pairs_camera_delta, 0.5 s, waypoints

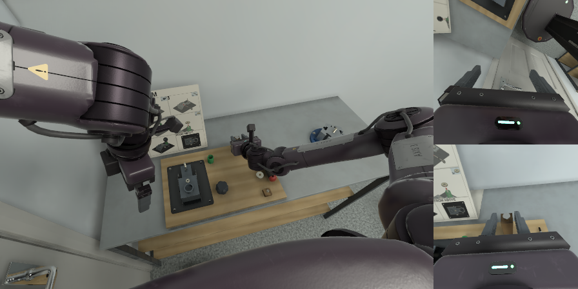R 92 -29 807, -21 -36 91, 97 -20 15, 38. L -183 86 410, -26 67 70, 56 70 -45, 110. Base. Head -17 52. Camera 751, 0 -61 -79

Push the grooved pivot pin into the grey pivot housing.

R: position x=-2 y=-2 z=+10 grip=-38 | L: position x=+0 y=+0 z=+0 | base forward=+0 left=+0 turn_left=+0.0 | head pan=+0.4 tilt=-0.1
